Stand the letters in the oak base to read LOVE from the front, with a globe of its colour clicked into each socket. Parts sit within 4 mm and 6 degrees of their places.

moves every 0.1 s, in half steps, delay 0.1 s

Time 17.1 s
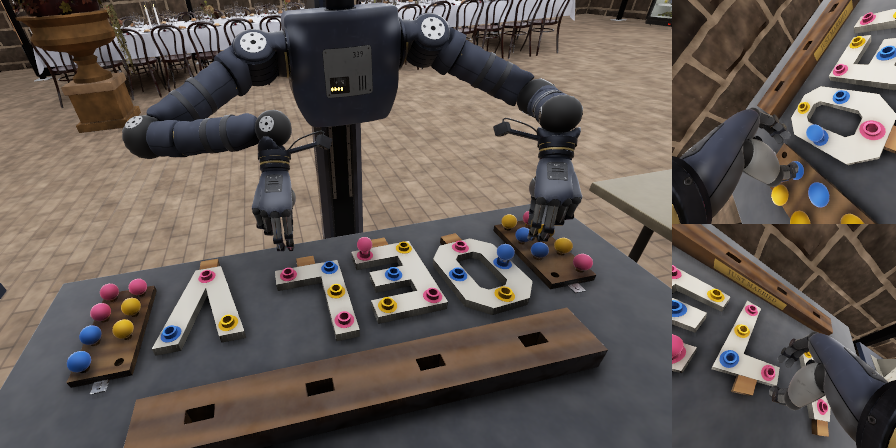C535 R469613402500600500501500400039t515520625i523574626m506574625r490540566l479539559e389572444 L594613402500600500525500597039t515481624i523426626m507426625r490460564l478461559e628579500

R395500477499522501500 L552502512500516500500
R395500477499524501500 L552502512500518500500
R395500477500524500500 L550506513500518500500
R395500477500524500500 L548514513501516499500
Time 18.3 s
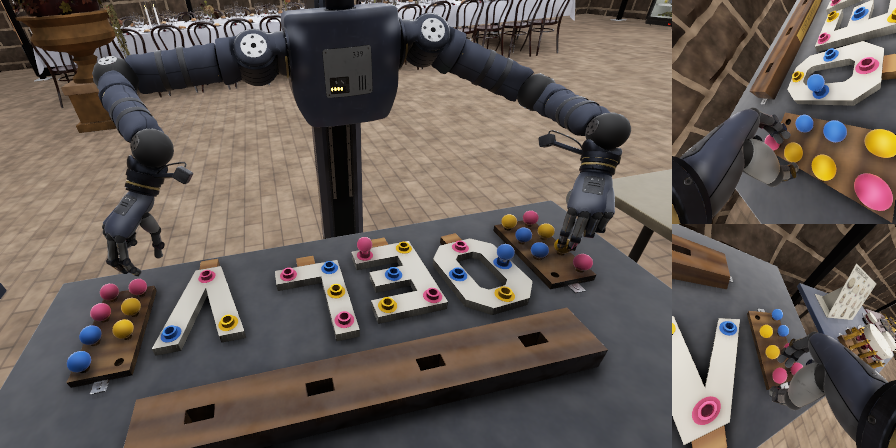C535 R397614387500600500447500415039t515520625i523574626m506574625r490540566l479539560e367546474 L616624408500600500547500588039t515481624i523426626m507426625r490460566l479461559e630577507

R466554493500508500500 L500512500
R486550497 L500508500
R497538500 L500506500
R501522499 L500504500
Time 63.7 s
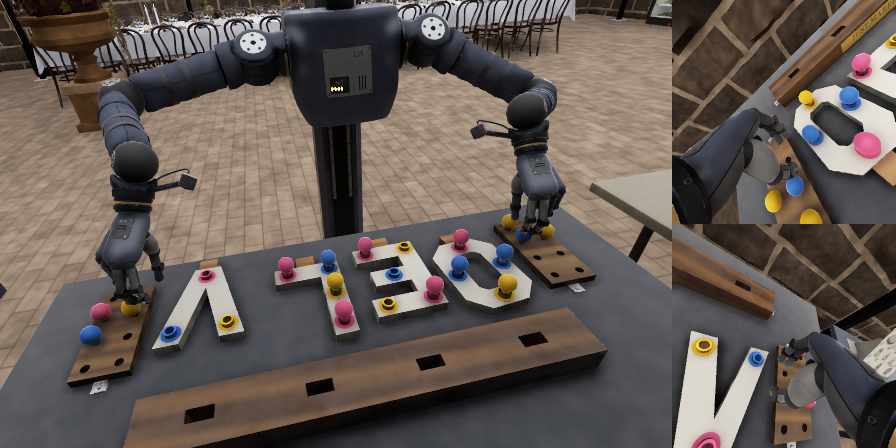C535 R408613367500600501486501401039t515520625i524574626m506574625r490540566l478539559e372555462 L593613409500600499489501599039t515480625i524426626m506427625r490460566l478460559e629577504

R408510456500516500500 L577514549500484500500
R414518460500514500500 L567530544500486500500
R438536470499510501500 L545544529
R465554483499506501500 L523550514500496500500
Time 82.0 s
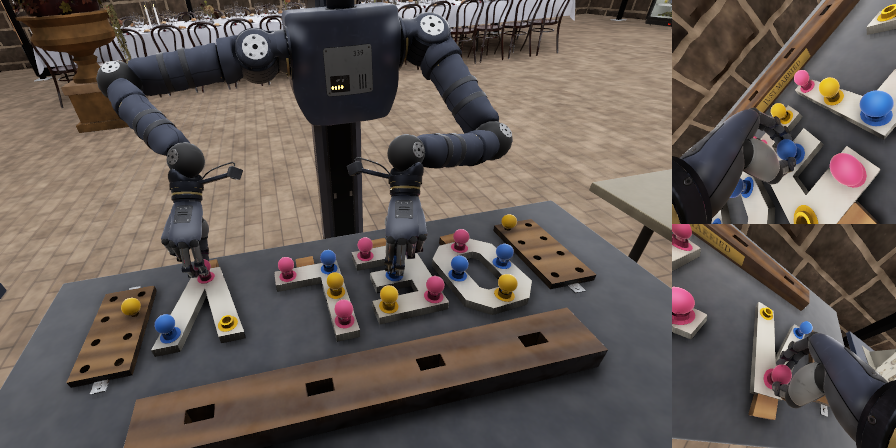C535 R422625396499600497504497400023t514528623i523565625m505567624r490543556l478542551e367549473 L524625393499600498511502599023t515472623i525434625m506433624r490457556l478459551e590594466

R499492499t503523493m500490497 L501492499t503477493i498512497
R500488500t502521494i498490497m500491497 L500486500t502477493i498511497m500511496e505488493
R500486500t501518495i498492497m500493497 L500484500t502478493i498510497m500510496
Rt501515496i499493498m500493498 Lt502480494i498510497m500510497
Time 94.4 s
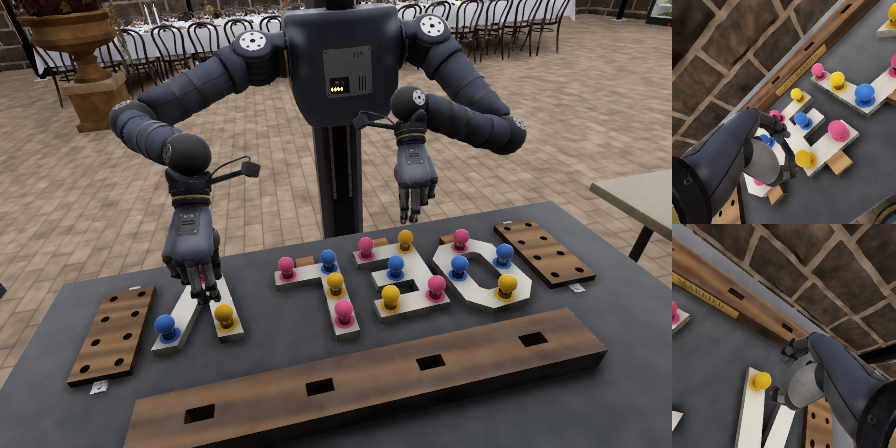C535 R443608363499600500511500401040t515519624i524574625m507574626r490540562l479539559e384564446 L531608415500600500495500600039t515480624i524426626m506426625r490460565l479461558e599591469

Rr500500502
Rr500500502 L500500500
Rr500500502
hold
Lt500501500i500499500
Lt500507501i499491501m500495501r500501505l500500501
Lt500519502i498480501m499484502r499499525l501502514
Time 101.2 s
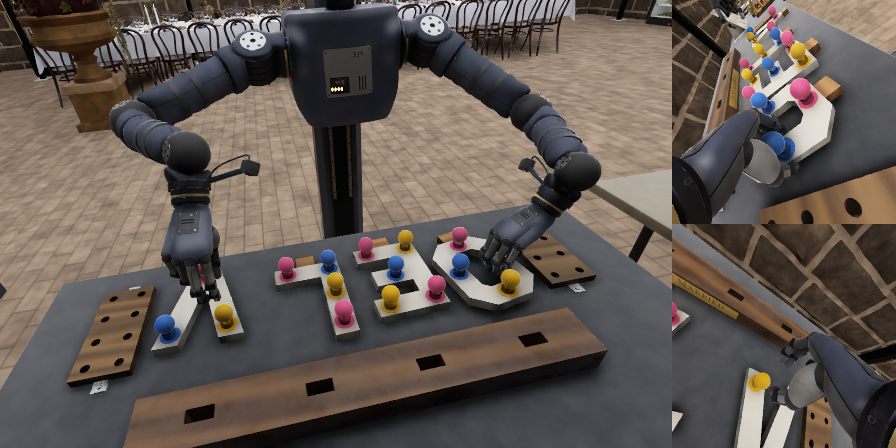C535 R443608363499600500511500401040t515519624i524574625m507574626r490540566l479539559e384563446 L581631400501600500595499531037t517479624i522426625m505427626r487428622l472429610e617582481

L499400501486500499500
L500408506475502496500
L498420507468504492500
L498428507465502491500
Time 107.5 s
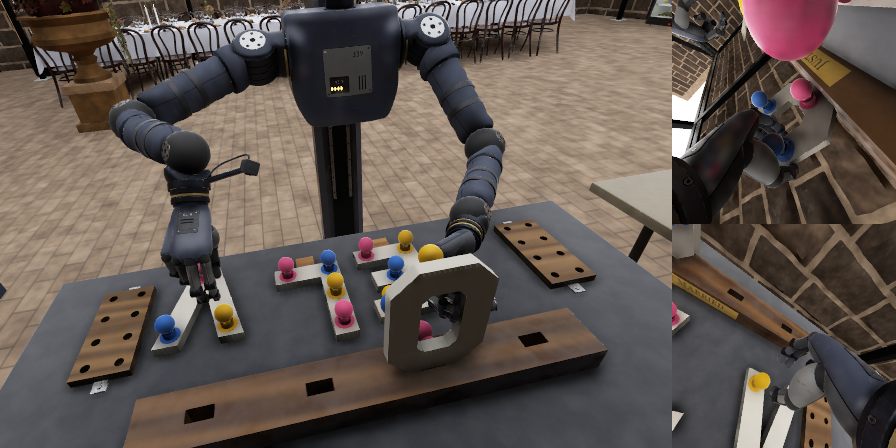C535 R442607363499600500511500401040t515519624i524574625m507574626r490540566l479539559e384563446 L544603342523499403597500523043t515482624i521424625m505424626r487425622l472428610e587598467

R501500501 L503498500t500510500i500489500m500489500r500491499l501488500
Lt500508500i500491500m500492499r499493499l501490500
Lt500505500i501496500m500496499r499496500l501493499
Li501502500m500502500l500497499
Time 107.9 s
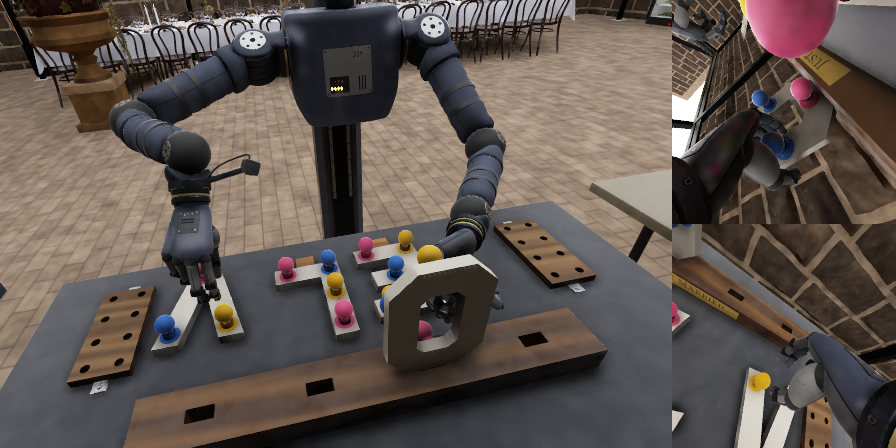C535 R443607363499600500511500401040t515519624i524574625m507574626r490540566l479539559e384563446 L545603342523499403597500523059t515489624i520415625m504415626r488417622l472417610e587598467

Lt500499500l500498500
hold
hold
hold
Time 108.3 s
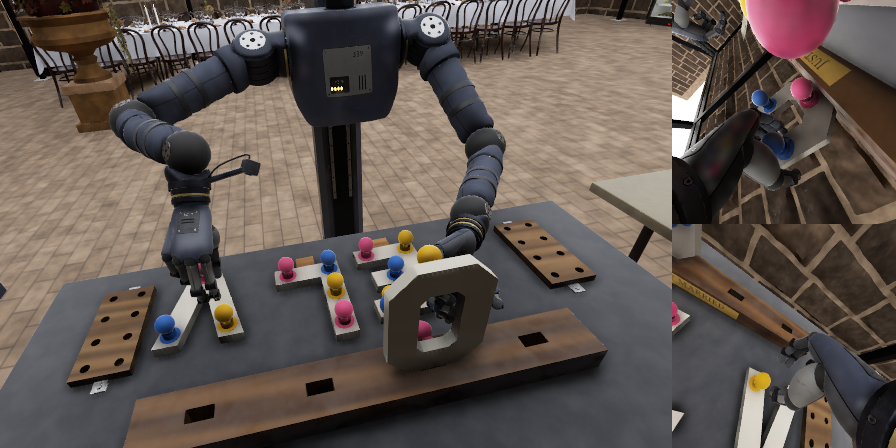C535 R443608363499600500511500401040t515519624i524574625m507574626r490540566l479539559e384563446 L545603342523499403597500523058t515490624i521417625m504417626r487416622l473414609e587598467

hold
hold
hold
hold
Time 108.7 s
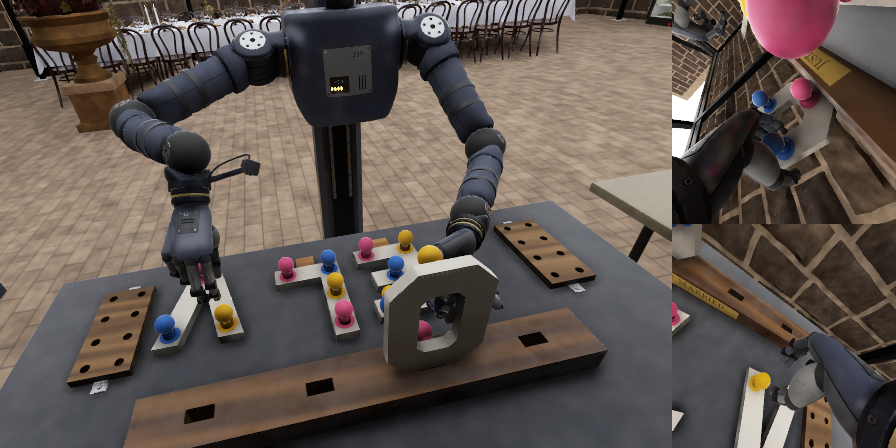C535 R443608363499600500511500401040t515519624i524574625m507574626r490540566l479539559e384563446 L544603342523499403597500523057t515489624i521417625m504417626r487416622l473414609e587598467

Ri500502501
Rt499493502i499510502m500505501r500499505l500500501
Rt499482501i499521501m499515501r499501525l501498514 L500500500
Rt500473499i498523499m498525500r496526550l499510538
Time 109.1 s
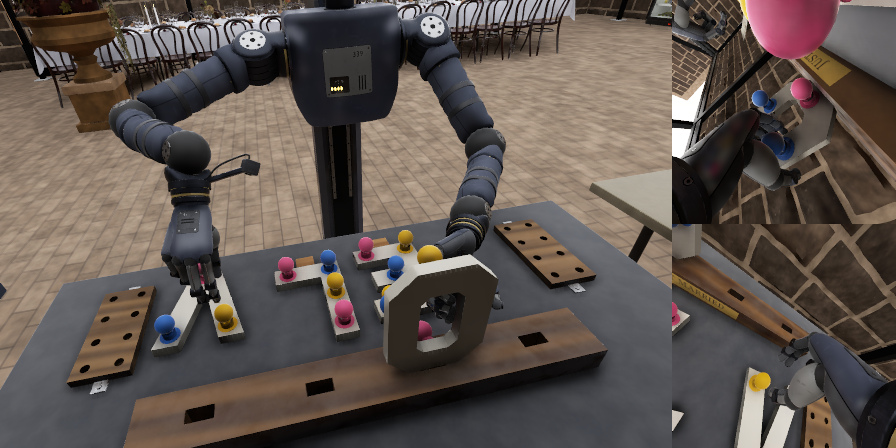C535 R443607363499600500511500401048t515516626i524580627m507577626r490539569l479538560e384563446 L544603342523499403597500523057t515489624i521417625m504417626r487416622l473414609e587598467

Rt501476497i498521497m498526499r497557550l493541547
Ri498513497r498559530l491562529
Rr501537508l494552506
Rr501518498l499529494
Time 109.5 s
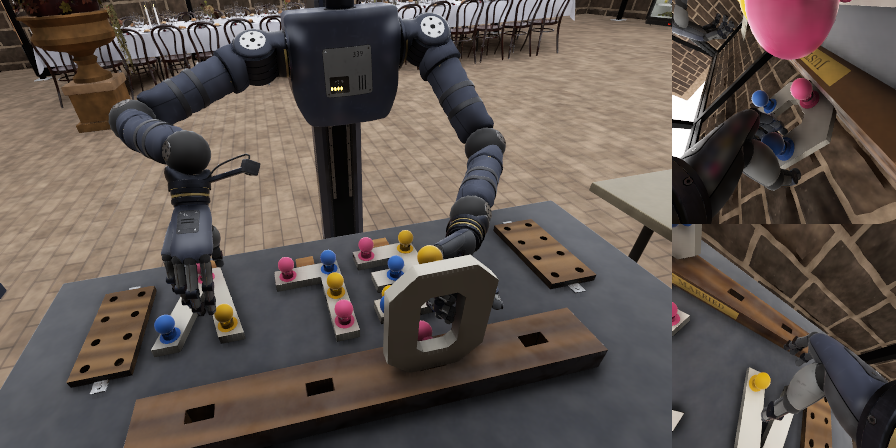C535 R443608363499600500511500401096t515489623i521605624m505605626r487594624l472585609e384563446 L544603342523499403597500523057t515489624i521417625m504417626r487416622l473414609e587598467

Rr500510498l501511495
R507500502500496500500t500512502i500489502m499494500r500498498l501486504 L497500508
R527500508500488500500t499517502i500483502m499489500r500490499l500494503 L492500527
R548500513500480500500i500485501m500489500r500489500l500495503 L488500546
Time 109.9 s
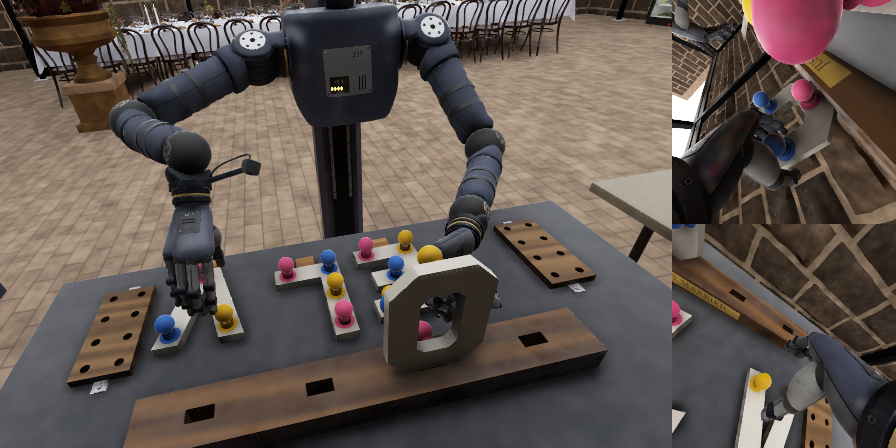C535 R444608363499600500513500401092t516494624i521600625m504602626r488601622l472594607e384563446 L544603343523500403597500523057t515489624i521417625m504417626r487416622l473414609e587598468

R560500515500472500500t500510500i500490500m500489500r500488500l500495502 L486500562
R567500517500466500500t500508500i500492500m500488500r500488500l500491502 L487500574504500502500
R569500519500464500500t500503500i500496500m500489500r500495500 L493496587510500505500
R569500519500464500500t500503500i500497500m500495500r500496500 L509492595514500509500
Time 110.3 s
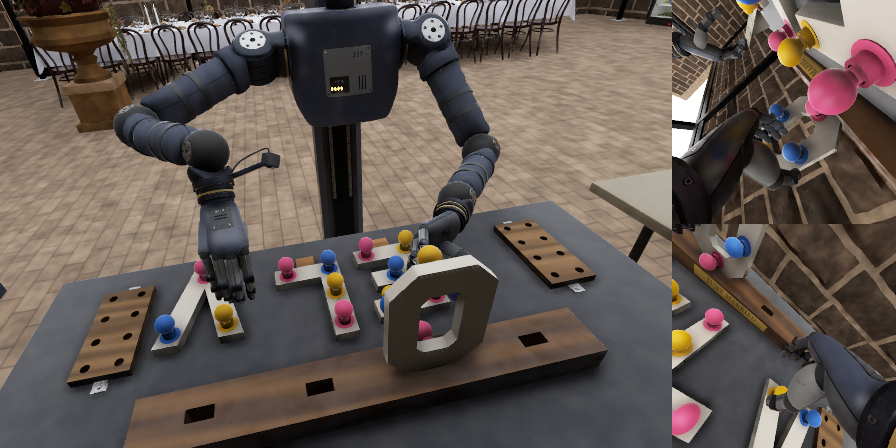C535 R457608367499600500535500406062t515509625i521585626m504587626r488586622l472586609e388565443 L541603358523502403597500523057t515489624i521417625m504417626r487416622l473414609e589606478

R569500519500464500500m500500499 L530490595521500514500e552508569
R570500517500464500500t501514498i500493499m500498499 L550488587526498517500e568488562
R570500517500466500500t500501500i500499500m500499500 L563486578528498518500e578468556
R569500516500466497500t500498500 L572486572529498520500e580456557
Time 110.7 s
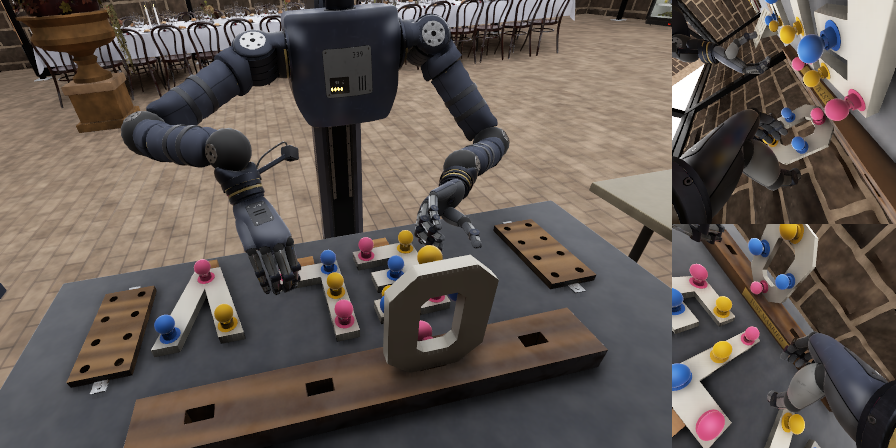C535 R473608371499600500559500420051t515516624i521580625m504583625r488584622l472585609e393567438 L549601378523520405597506524057t515489624i521417625m504417626r487416622l473414609e601607493

R569500519500464497500i500503500 L572486572529496520500e577448560
R569502519500464500500 L572486572527494521500
R567502517500466500500 L573486571526492522500
R567500517500466500500 L575486570525492521500
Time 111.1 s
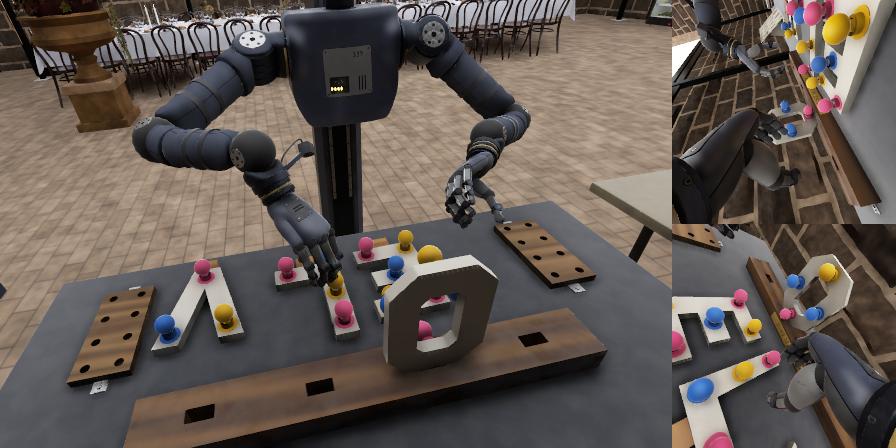C535 R488608374499600499579500438057t515511625i521583625m504583625r488584622l472585609e401569433 L565599394521543412594515529057t515489624i521417625m504417626r487416622l473414609e618596506

R569500519500466500500 L575486570523490522500
R569500519500464500500 L573486571523488522500
R569502519500464500500 L572488572522488524500
R563500515500468500500 L567488567519488521500
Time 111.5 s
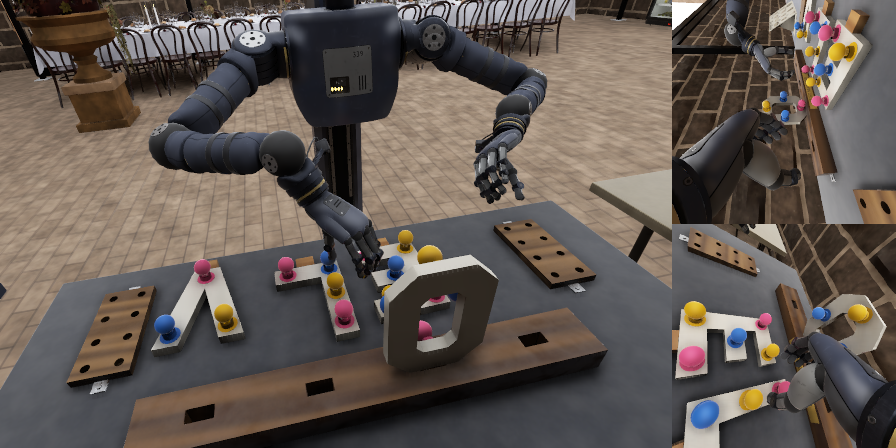C535 R503608378499600499593500462057t515511625i521583625m504583625r488584622l472585609e412571427 L581597411518561423589524540057t515489624i521417625m504417626r487416622l473414609e631577523

R550500513500474500500e542498483 L553490552515488516500
R539500510500480500500e535498487 L544492539512490513500
R535502509501482499500e532498490 L535492535511492512500
R541500509501480499500 L538492541514490512500
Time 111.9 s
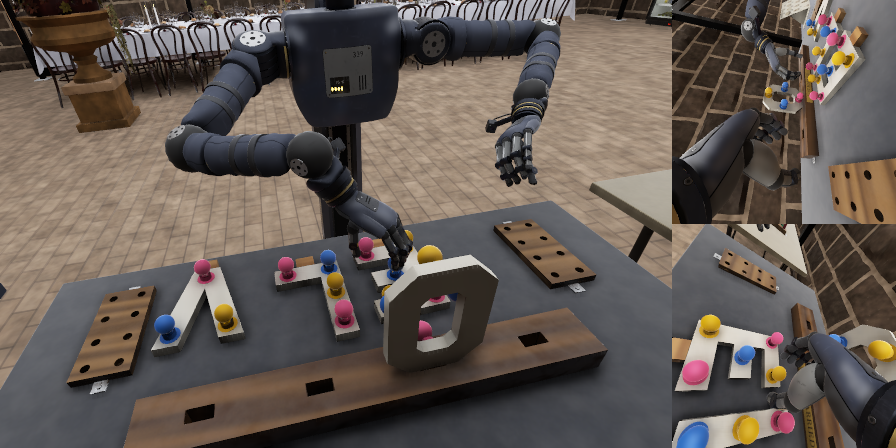C535 R513609380499600499598501479057t515511625i521583625m504583625r488584622l472585609e422571423 L591596421516570431582529549057t515489624i521417625m504417626r487417622l473414609e637548534

R548500511499476499500 L550490552514486515500
R555500515499472499500 L557492559515484516500
R560502518500470500500 L564492564516482518500e467408538
R563504515500468500500 L568492568518480519500e460408531
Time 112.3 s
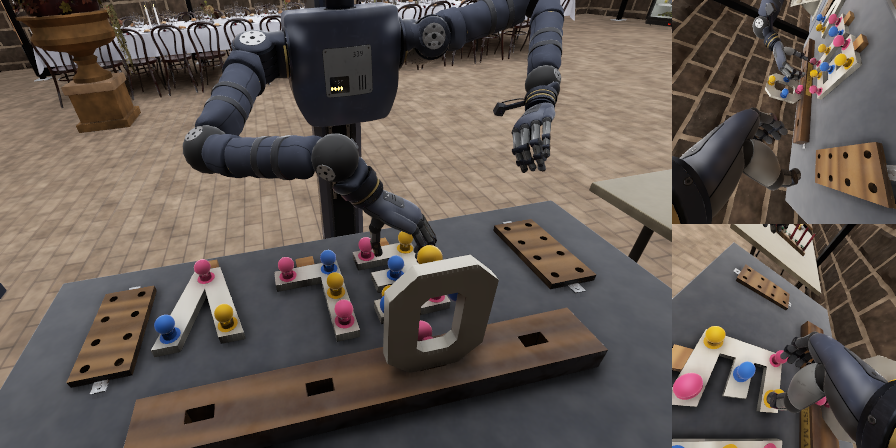C535 R524609383500600500600500497057t515511625i521583625m504583625r488584622l472585609e432571421 L602594432514578439574532559057t515489624i521417625m504417626r487417622l473414609e634525541

R560510512500468500500 L565490565516480518500
R553518514500472500500 L557492559514482515500
R534528510500482500500 L543494544509486510500
R515530505500492500500 L531496531508492506500
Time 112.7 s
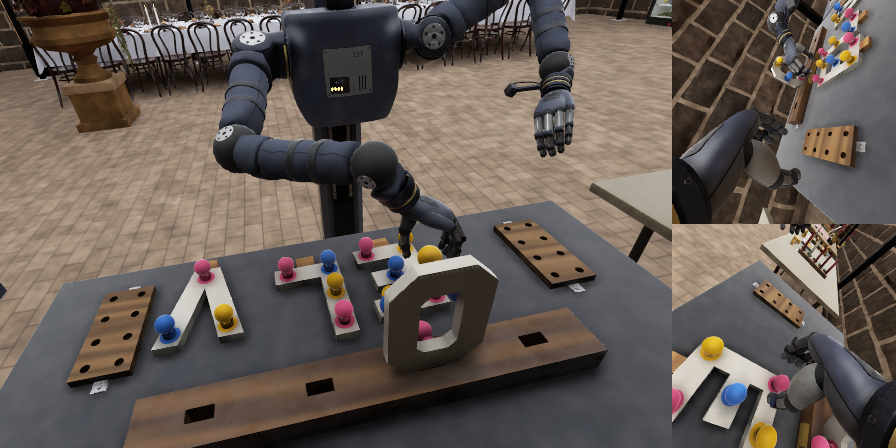C535 R537611386500600500598500520057t515511625i521583625m504583625r488584622l472585609e448571419 L616592446511586451560534573057t515489624i521417625m504417626r487417622l473414609e626507546

R504524502 L519498518506496503500
R500514500 L509498510
R499506499 L504498504500498500500
R500502500 L501500501
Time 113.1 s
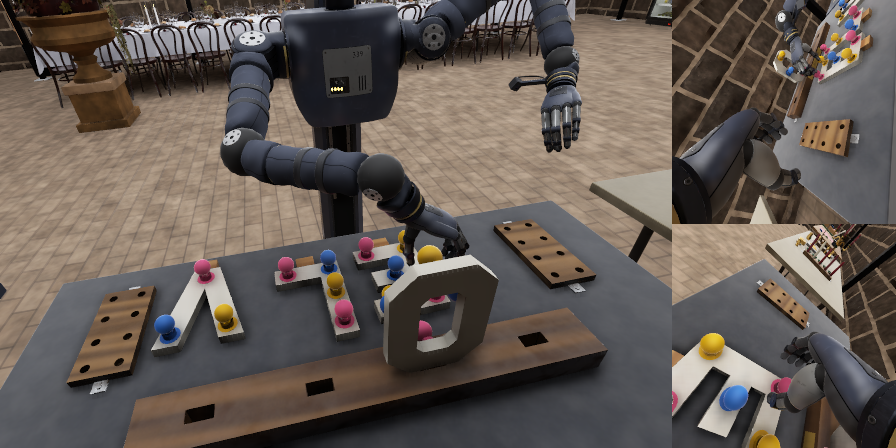C535 R539616387500600500597500524057t515511625i521583625m504583625r488584622l472585609e451573420 L621591451511589455555533577057t515489624i521417625m504417626r487417622l473414609e623501546

hold
hold
hold
hold
R500524503500498500500
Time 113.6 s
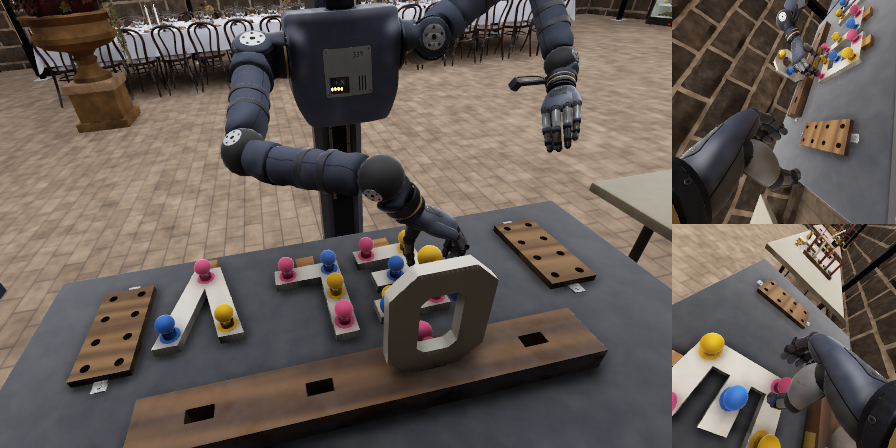C535 R539617387500600500597500524057t515511625i521583625m504583625r488584622l472585609e451573420 L621591451511588455555533577057t515489624i521417625m504417626r487417622l473414609e623502547

R501552504
R501568501500498500500
R501566501499498499500
R500552503
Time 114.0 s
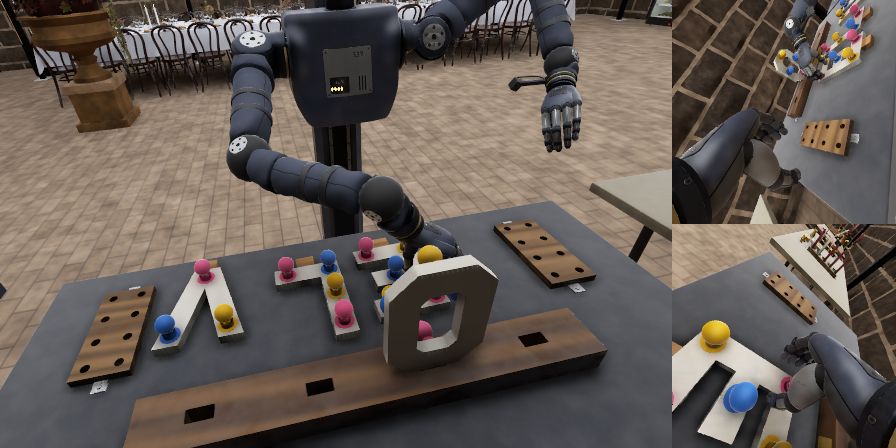C535 R539628387500600500597500525057t515511625i521583625m504583625r488584622l472585609e452577422 L621591451511588455555533577057t515489624i521417625m504417626r487417622l473414609e623502547

R500534500t500504500i500496500m500496500r500496500l500495500e504508504
R499520499t500506500i500497500m500498500r500495500
R499510499t501522497i500489499m500494499
R500504500t500504500i500497500m500498500
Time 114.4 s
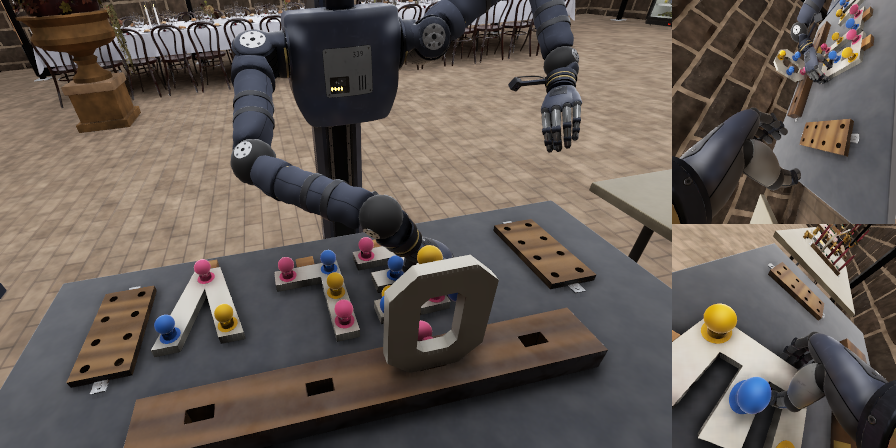C535 R539635387500600500597500525050t515515625i521580625m504581625r488580622l472581609e453580424 L621591451511588455555533577057t515489624i521417625m504417626r487417622l473414609e623502547

Rt501517496i500489499m500493499r500496500l500496500
R501500501t499493500i500502500m500500501r499500500l501500500
Rt500496500i500501500r500496500l501496500
Rt501516497i500491499m500496499r500495500l500496500
Rt503537488i499480496m500490497
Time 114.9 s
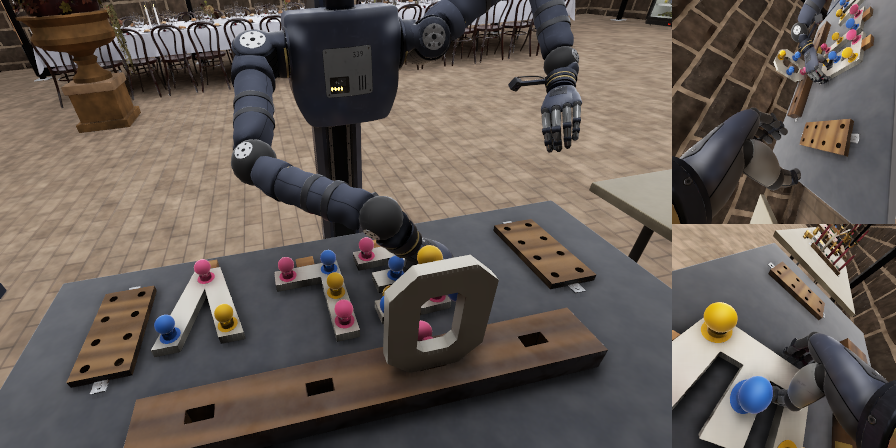C535 R539635387500600500597500525045t515518624i521577625m504578626r487578622l473579609e453581424 L621591451511588455555533577057t515489624i521417625m504417626r487417622l473414609e623502547

Rt505548479i499473493m500486496r500493498
Rr500492498
Ri500473492m501486496l500498500
Ri500472492
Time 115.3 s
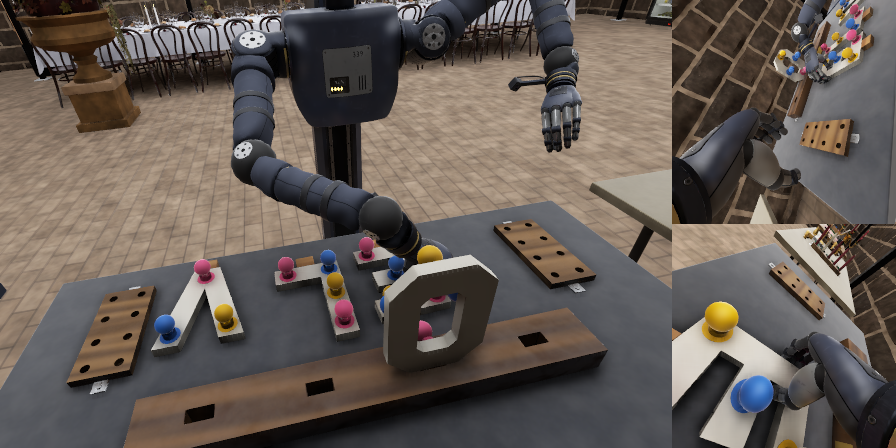C535 R539635387500600500597500526038t515523624i520575625m503576625r487576622l472575609e453581424 L621591451511588455555533577057t515489624i521417625m504417626r487417622l473414609e623502547

hold
hold
R500474500
R500448500
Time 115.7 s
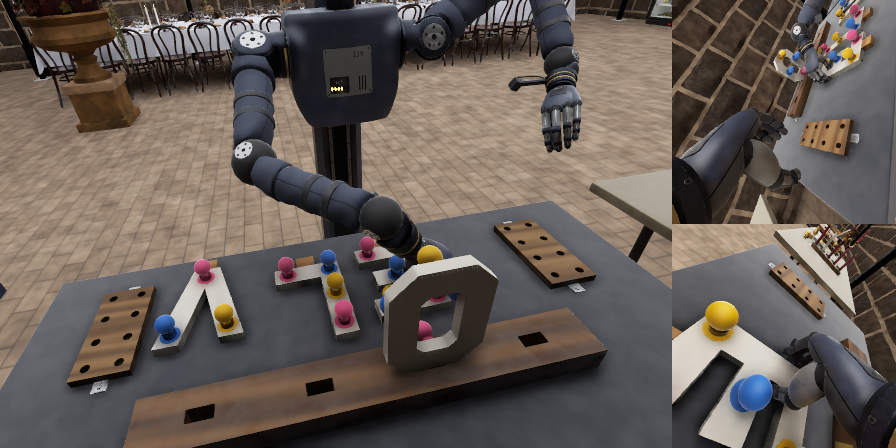C535 R539635387500600500597500526038t516523624i521575625m504576625r487576622l472573609e453581424 L621591451511588455555533577057t515489624i521417625m504417626r487417622l473414609e623502547

R500418500497502500500t505546478l501497500
R499398501493506498500
R498392504485512495500
R496398504478518493500e453458484
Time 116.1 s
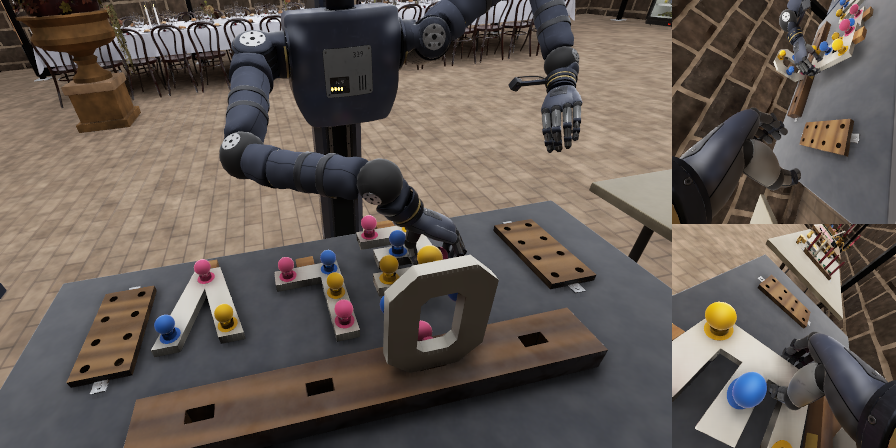C535 R539616387501600495597500522037t518523624i521575625m504575625r487574621l473572609e449575421 L621591451511588455555533577057t515489624i521417625m504417626r487417622l473414609e623502547

R493402504473520492500t502546478m500488497r501494499l500499500
R486404499472520490500
R469414490472518490500
R450426481472518487500
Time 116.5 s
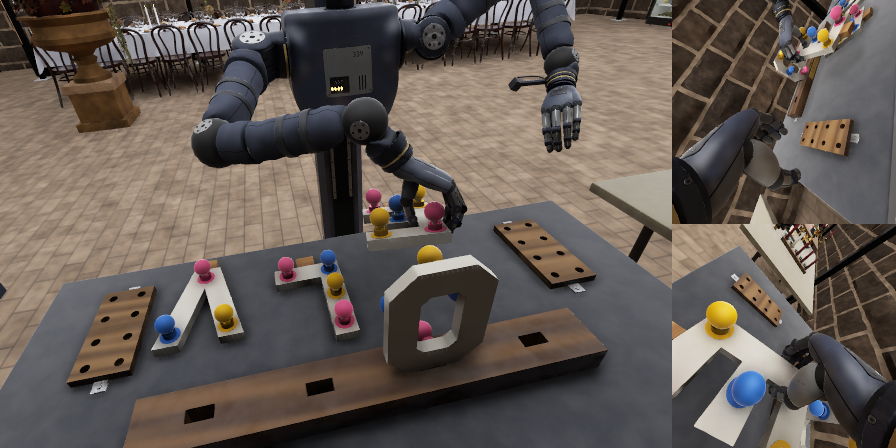C535 R537595386506596473600496508037t518523624i521575625m504575625r488574621l472571609e438567418 L621591451511588455555533577057t515489624i521417625m504417626r487417622l473414609e623502547

R432446473472516487500t500546478l500501500
R421466467472514487500
R417478462469512487500
R415484464467508487500t500546478l500498500
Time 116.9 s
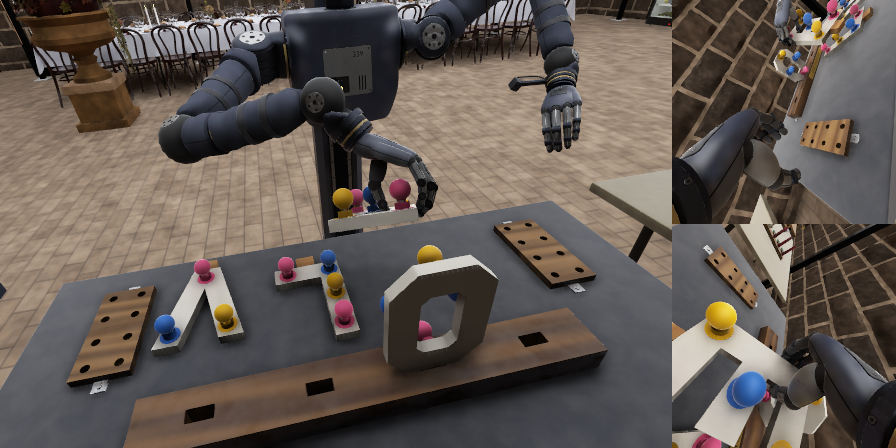C535 R524585380510588454599488499037t518523624i521575625m504575625r488574621l472572609e422565421 L621591451511588455555533577057t515489624i521417625m504417626r487417622l473414609e623502547

R415486464468506489500
R414488462466504490500
R414488462465500491500
R414488462465498494500e427490551
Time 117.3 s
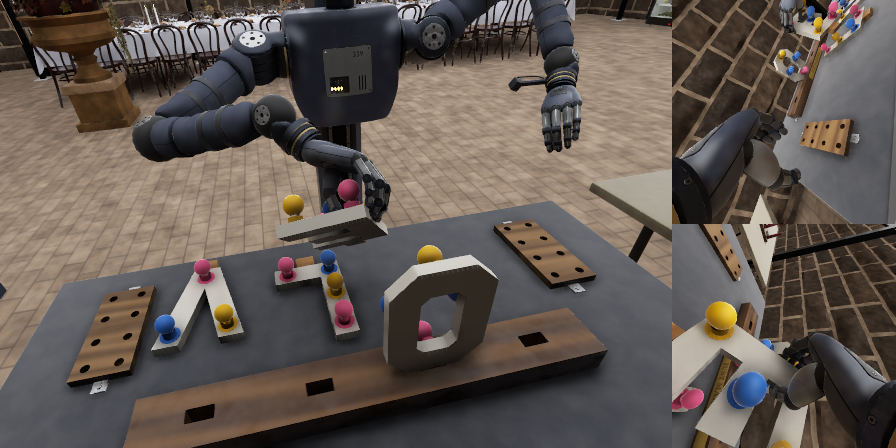C535 R505582371515572432598478498037t517523624i521575625m504575625r488574621l472572609e403568431 L621591451511588455555533577057t515489624i521417625m504417626r487417622l473414609e623502547

R415486461465498497500e433480548
R415488461465496500500
R415488461464494503500
R420490463467494503500t499546478m501488497l501499500
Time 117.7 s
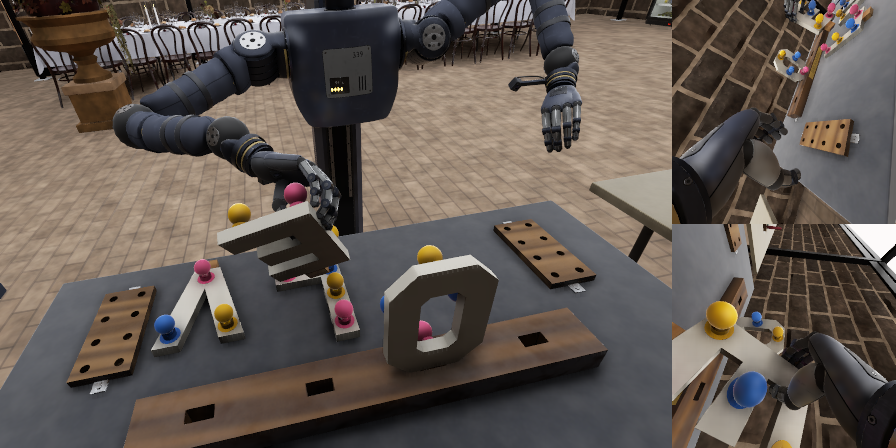C535 R484578361519547414597476508037t517523624i521575625m504575625r488574621l472572609e388565443 L621591451511588455555533577057t515489624i521417625m504417626r487417622l473414609e623502547

R439490472474496505500
R461492481483498505500
R474494486488498505500
R474494486490498504500
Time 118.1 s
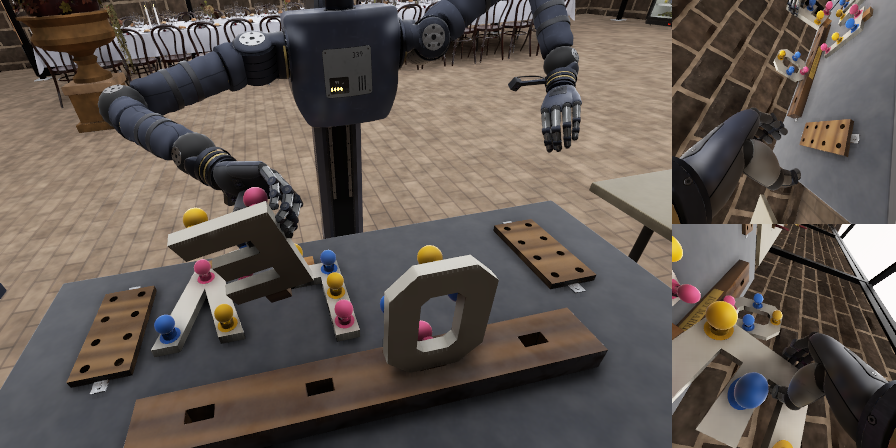C535 R473576355521533408597481515037t517523624i521575625m504575625r488574621l473572609e381556448 L621591451511588455555533577057t515489624i521417625m504417626r487417622l473414609e623502547

R470494485490500504500
R463494480486498505500
R445494466476498509500
R436496448470496511500t498546478
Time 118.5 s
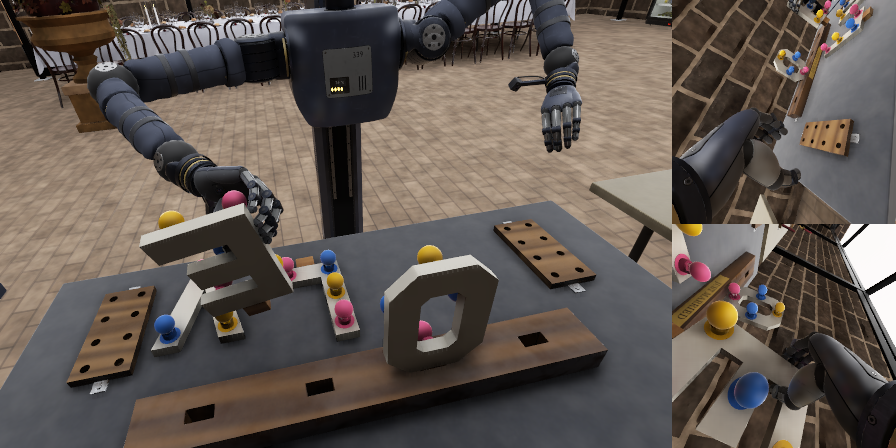C535 R466575351521525405597485517037t517523624i521575625m504575625r488574621l473572609e380545448 L621591451511588455555533577057t515489624i521417625m504417626r487417622l473414609e623502547

R446508430468496513500
R470514417468498513500
R497522414480500508500
R513524420490502504500
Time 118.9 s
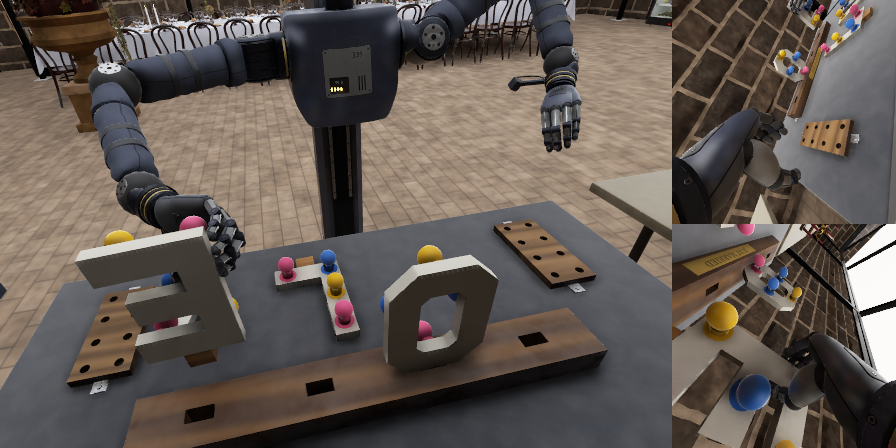C535 R454577334522502402598499522038t515523624i521575625m504575625r488575622l473572609e384544443 L621591451511588455555533577057t515489624i521417625m504417626r487417622l473414609e623502547

R515520440
R512516462
R505512482e525502480
R502508493
